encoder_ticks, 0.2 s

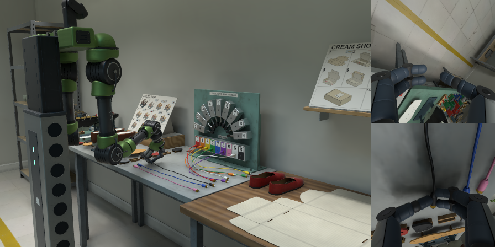R joints -19 -5 113 3 -73 -154, 447 -42 11, -14 30 -94, -99 -1 15, 4, tips 0 -10 127, 12 11 131, -12 12 131. L joints 69 0 121 -45 -69 -132, 143 703 141, -13 45 -88, -45 76 46, 23, tips 0 20 130, 12 -19 130, -12 -19 130. Torso joints 597. Base. Camera -634 -1623 564, 64 75 -17, 76 -65 -1
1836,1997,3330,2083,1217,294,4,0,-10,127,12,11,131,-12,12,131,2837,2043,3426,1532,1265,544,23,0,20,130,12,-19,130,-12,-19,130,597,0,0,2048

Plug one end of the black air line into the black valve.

1845,2014,3382,2078,1146,305,0,0,6,115,12,-5,121,-12,-5,120,2837,2043,3426,1532,1265,544,23,0,21,130,12,-20,130,-12,-20,130,597,0,0,2048
